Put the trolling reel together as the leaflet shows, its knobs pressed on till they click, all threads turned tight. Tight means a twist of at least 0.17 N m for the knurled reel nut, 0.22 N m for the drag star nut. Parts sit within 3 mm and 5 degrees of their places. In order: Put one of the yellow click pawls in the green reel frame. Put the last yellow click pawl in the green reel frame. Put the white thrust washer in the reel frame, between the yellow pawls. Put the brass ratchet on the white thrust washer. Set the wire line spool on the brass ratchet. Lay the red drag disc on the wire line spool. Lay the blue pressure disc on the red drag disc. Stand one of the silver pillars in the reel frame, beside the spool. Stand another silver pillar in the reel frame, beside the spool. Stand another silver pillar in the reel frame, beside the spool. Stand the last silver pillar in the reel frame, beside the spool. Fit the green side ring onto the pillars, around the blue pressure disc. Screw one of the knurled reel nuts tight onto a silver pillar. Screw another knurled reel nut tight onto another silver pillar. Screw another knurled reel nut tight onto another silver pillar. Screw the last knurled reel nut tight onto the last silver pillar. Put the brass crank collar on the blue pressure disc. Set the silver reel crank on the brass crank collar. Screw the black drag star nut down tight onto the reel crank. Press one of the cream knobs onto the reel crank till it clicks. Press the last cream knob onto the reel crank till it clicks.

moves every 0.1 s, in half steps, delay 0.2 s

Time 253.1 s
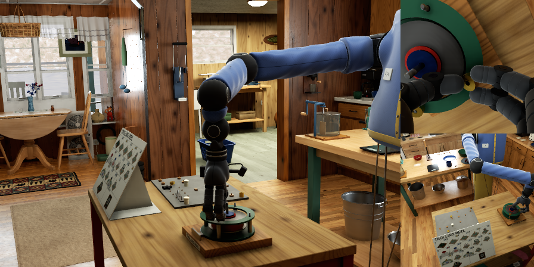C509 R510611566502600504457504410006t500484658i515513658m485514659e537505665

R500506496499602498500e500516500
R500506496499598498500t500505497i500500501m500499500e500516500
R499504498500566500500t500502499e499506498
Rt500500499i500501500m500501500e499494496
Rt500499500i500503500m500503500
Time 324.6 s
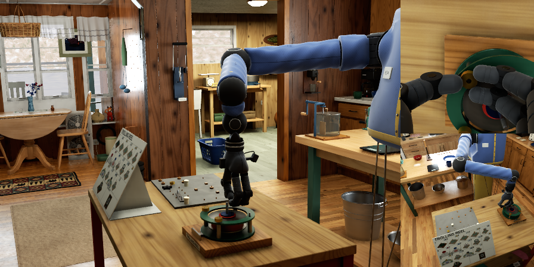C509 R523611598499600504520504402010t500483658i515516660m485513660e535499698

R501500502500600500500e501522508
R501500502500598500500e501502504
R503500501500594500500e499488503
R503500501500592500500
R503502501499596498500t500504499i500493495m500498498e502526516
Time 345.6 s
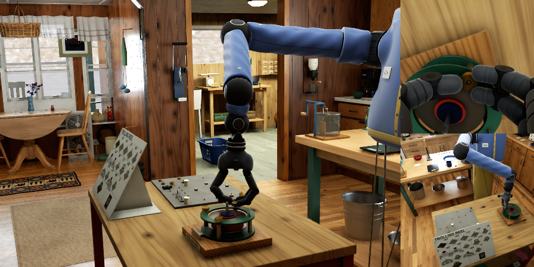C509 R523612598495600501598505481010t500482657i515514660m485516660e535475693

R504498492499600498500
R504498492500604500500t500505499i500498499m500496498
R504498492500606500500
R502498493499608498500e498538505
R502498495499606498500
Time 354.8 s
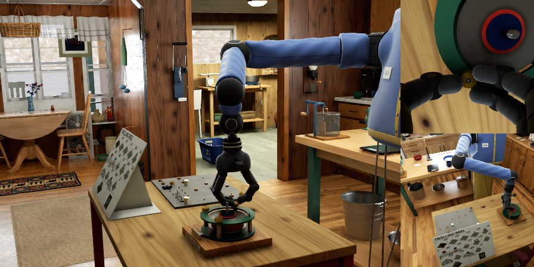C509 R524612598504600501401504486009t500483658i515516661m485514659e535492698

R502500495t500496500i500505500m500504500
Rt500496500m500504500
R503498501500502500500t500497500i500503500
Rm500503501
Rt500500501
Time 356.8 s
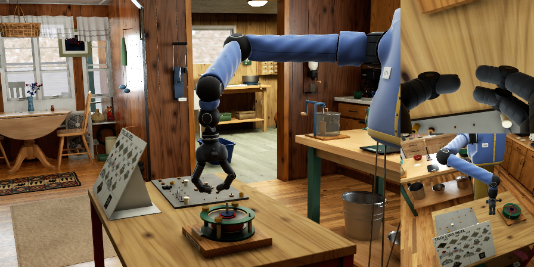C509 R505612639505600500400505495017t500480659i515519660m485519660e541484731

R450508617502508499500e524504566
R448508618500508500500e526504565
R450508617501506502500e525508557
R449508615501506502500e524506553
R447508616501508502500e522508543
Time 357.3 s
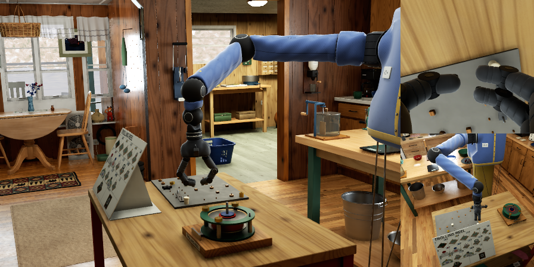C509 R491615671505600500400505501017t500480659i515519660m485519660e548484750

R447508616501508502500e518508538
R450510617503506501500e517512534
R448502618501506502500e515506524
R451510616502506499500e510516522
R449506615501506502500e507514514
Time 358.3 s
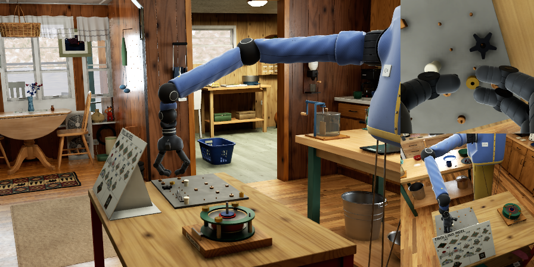C509 R464621730505600499401505512017t500480659i515519660m485519660e555489763

hold
hold
hold
hold
R506514500
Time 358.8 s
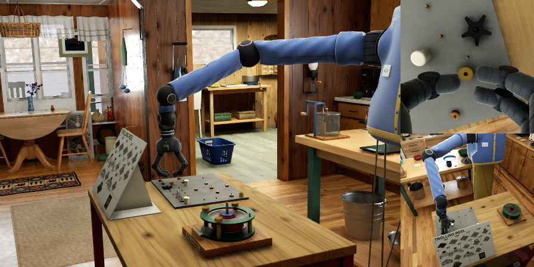C509 R464623732505600500401505513017t500480659i515519660m485519660e555490763

R510530503
R509538501500502500500
R506532498
R504516499
R504502499
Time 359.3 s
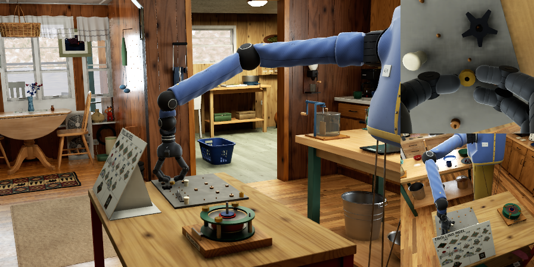C509 R464630732505600499401505513017t500480659i515519660m485519660e555494762

hold
Rt500504500i500496500m500496500
Rt500505500i500495500
R502498499t500505500i500495500m500495500
Rt500499500i500495500m500501500
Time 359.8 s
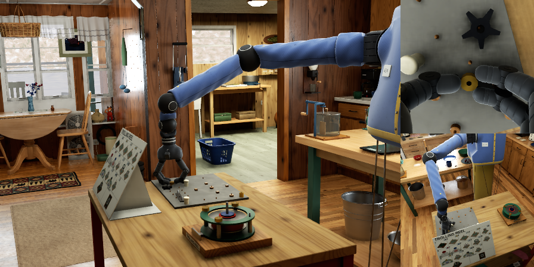C509 R465631732505600500401505513012t500482659i515517660m485517660e555495762

Rt500500499i500499500m500499500
Rt500502498i500499499m500498499
hold
hold
hold
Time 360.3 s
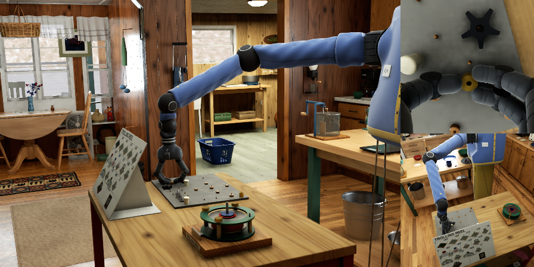C509 R465631732505600499401505513011t500482658i515515660m485517660e555495762

hold
R504486499
R503476497500498500500
R507466489501490502500
R512462476500476500500
R522466456498452501500
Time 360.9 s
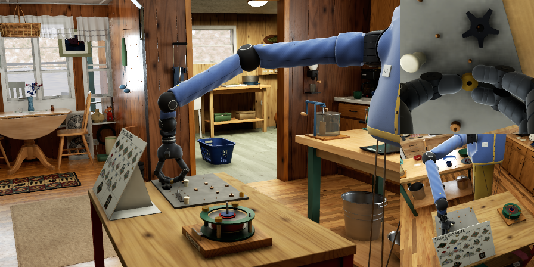C509 R465628732504600499401504512011t500483658i515515660m485517660e556493764

R529478436496428501500
R535486427497418499500i500498499e485472476
R533486424497416499500m500497499e482470468
R533486424496416500500i500497499e486470473
R537486427496418501500e490494485
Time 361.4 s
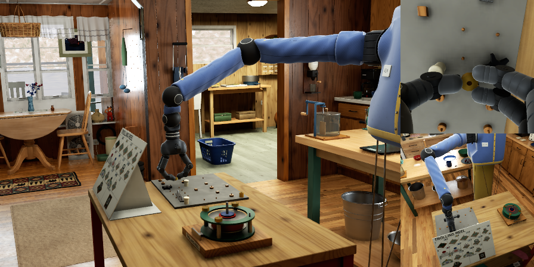C509 R471623718504600500410504458011t500483658i515515660m485517660e554484761

R535482427496418501500e492500484
R535486427496418500500e487490475
R534490425496416500500e484482468
R532482424496416500500e485486471
R537488427497418499500e487502475
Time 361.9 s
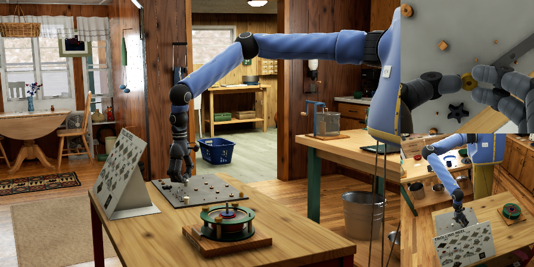C509 R479620699504600499465501406010t500483658i515515660m485516660e552479757

R537486427496418501500
R535486427496416501500
R534486425496416501500
R533486424496418500500e479476450
R534484425496418500500e482490458
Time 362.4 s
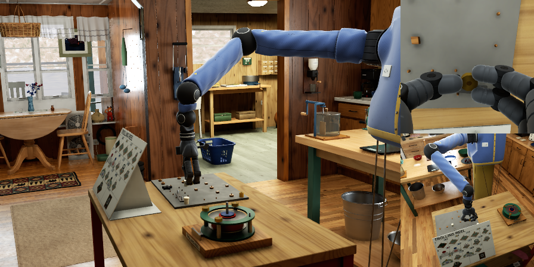C509 R488617679504600500541498409010t500483658i515515660m485516660e548475749

R535484427496416501500e485502465
R537490428496416501500e485498459
R534486425496418501500e483482449
R536486425496418501500e483478442
R534484425496416501500e485476442
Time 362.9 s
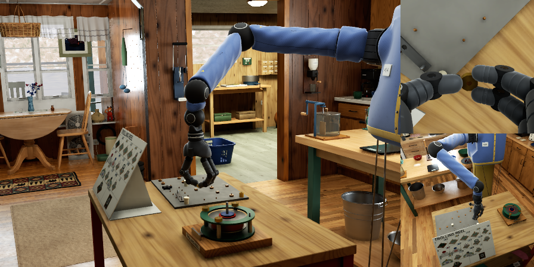C509 R496614660504600499593496463010t500483658i515515660m485516660e544470737

R535486427496416501500e486494450
R534486425496418500500e486502452
R535488427496418500500e487496447
R535486427496416501500
R536486425496416501500
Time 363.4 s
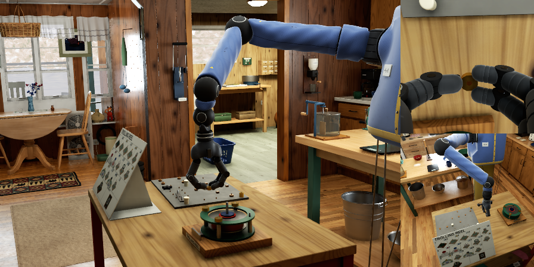C509 R505612641505600499593496538010t500483658i515515660m485516660e541466723

R536486425496418501500
R534486425496418501500e491502448
R535486427496416500500e492506450
R535488427496416500500
R534484425496418501500
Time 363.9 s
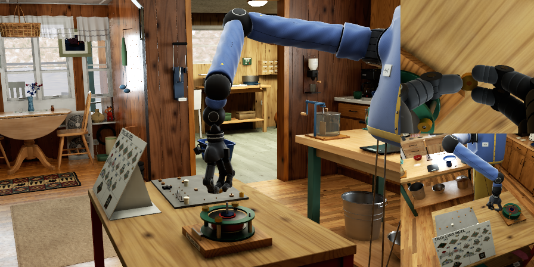C509 R513609621504600500540499592010t500483658i515515660m485516660e538462707

R536486425496418501500
R537486427496416501500
R535486427496416501500e507472421
R535488427496418500500e503492435
R532486426496418500500e502504442
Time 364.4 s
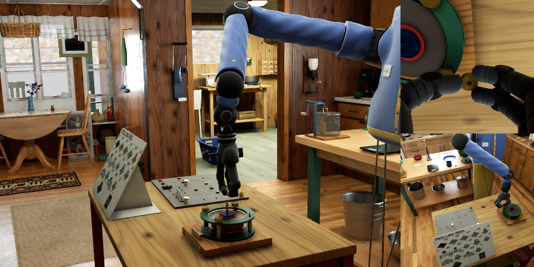C509 R522606602504600500464502593010t500483658i515515660m485516660e539454687

R535488427494416500500
R535486427494416502500
R536490429496420501500
R533498432496428501500t500502500i500497498m500497498
R523518453498450501500
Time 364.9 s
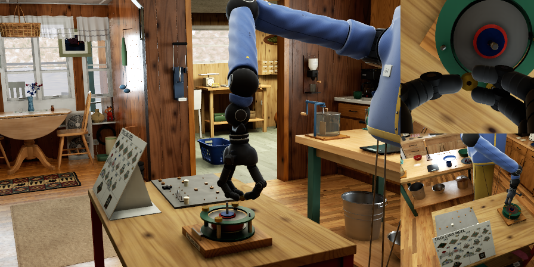C509 R530603583504600499409504542010t500483658i515515660m485516660e542450668

R511532477498474501500
R505526492497490499500
hold
R502498499500500500500t500502499i500498498
R504496499
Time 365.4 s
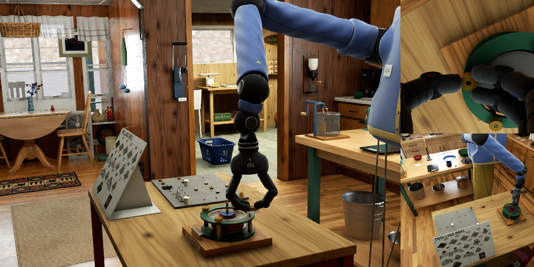C509 R534608574505600499401505511011t500482659i515515660m485516660e543452660

hold
R499496496i500498499m500498499
R493496494
R496498495
R501502497
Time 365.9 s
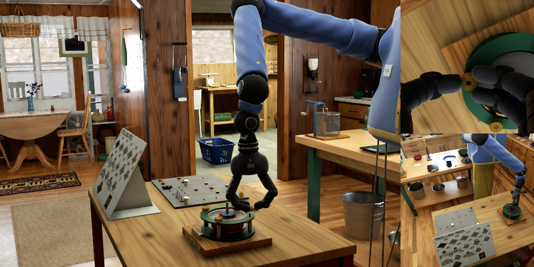C509 R534608574505600500401505511011t500482659i515515660m485516660e543452659

R504502499
R502502499
R502502499
R501502497
R503504497
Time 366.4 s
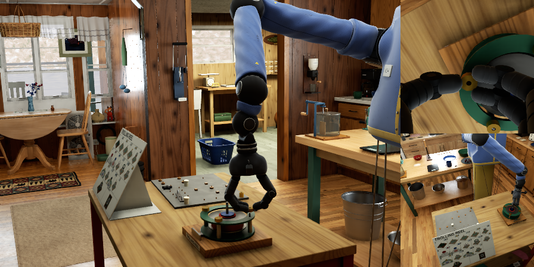C509 R533609574505600500401505511011t500482659i515515660m485516660e543452659

R504506499501498502500
hold
hold
hold
R502500499500510500500t500503499i500497498m500496498
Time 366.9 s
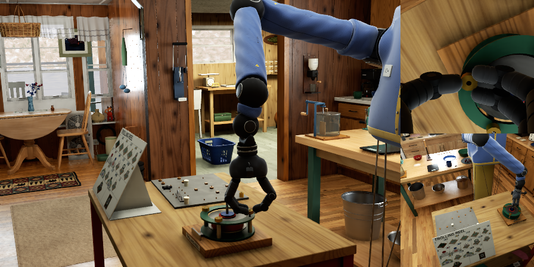C509 R533610574504600500401504510011t500482659i515515660m485516660e543453658

R501504497500524500500
R501504497500548500500
R501502497500570500500t500503498i500496498
R502500499500588500500t500504498m500496497
R502498499500600500500t500505497i500496498m500495497
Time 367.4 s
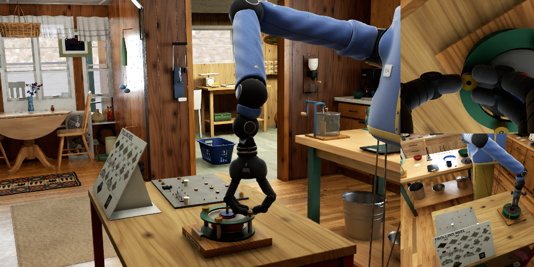C509 R533611574504600499406504535011t500482659i515515659m485516660e541458663

R502498499500602500500e485550533
R500498500500602500500
R500498500500602500500t500505498
R500498500500600500500e491542522
R500498500499600498500
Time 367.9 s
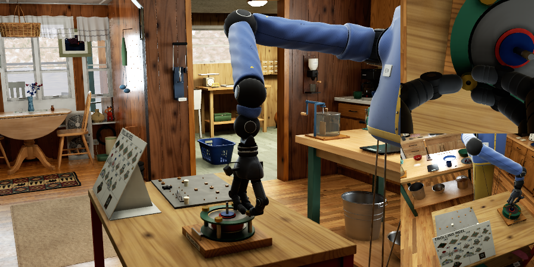C509 R532611573501600496470504595010t500482659i515514659m485516659e537470672

R500498500499602498500
R500498500502600499500
R500498500502600499500e497536503
R500498500500600500500
R501498502500602500500
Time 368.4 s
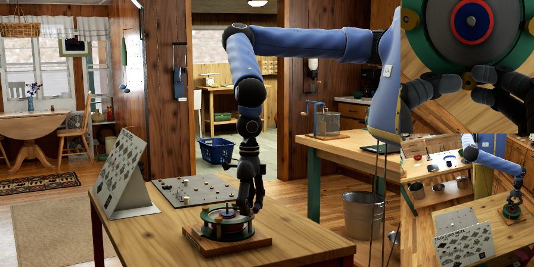C509 R532611574498600497558504582010t500482659i515514659m485516660e535480675

R501498502500602500500
R501500502502600499500
R501500502502600499500
R501500502500600500500e500530494
R501500502500602500500
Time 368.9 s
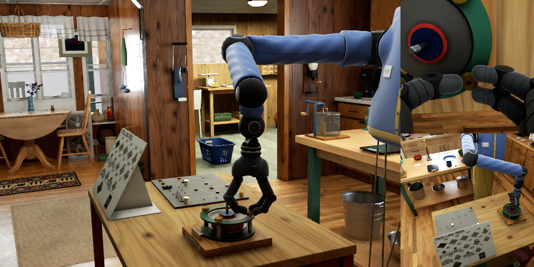C509 R532611574496600500600504503010t500483659i515514659m485517660e535491676

R503500501500602500500
R502500499500602500500
R502500499500600500500e502532493
R502500499502600499500
R502500499502598499500e502516493
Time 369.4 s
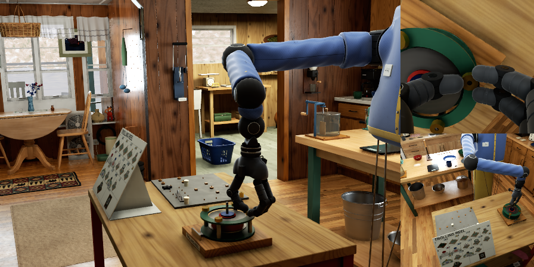C509 R533611574497600503561504421010t500484658i515515660m485518660e535498676

R501500497500594500500e500490494
R499500498500590500500
R499498498500590500500
R499498498500590500500e502520510
R499500498500590500500e500488504
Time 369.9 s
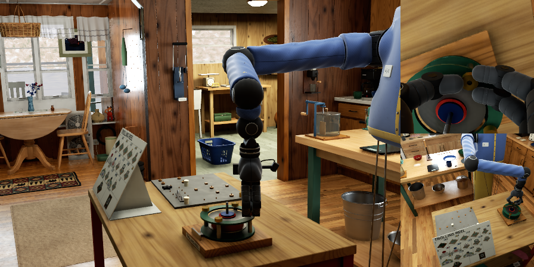C509 R533611574501600504479504402010t500484658i515515660m485517660e536501675

R497500499500594500500
R497498499500598500500t500503499e500514513
R497498499499572498500t500502499i500498499m500498499
R497498499500532500500t500500499i500501500m500501500e499492498
R497498499500506500500t500499499i500502500m500503500
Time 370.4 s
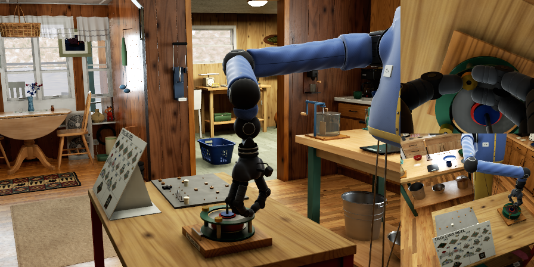C509 R533611574504600502413504451010t500483659i515514660m485516660e536502677

Rt500498500i500504500m500505501
Rt500498500i500504500m500503500
hold
R503500497500498500500
R505498496500470500500
